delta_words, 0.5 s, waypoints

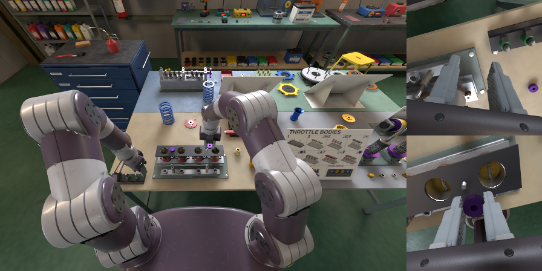R 34 650 442, 1 100 -1, 100 -1 -9, 26. L -292 669 315, 0 100 0, -91 0 42, 38. Base. Head 0 52. Camera 1604, 0 79 61, 100 0 0

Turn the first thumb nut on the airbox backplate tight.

R left 15 down 19 away 8 ccw 10 close 10 L right 0 B500500500 E501500
